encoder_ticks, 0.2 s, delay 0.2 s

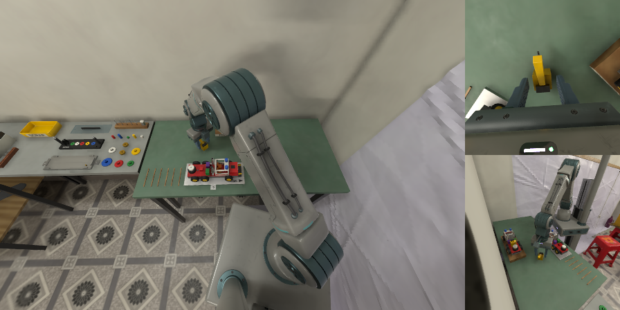R joints -56 43 -7 91 8 46 -18, 414 454 38, 0 0 -100, 89 -45 0, 48. Torso joints 457. Base. Camera -9 187 675, 52 14 -84, 28 -96 1
1408,2540,1964,3080,2138,2572,1847,48,457,0,0,2048

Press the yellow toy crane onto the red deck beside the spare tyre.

1410,2560,1968,3081,2138,2551,1847,8,457,0,0,2048
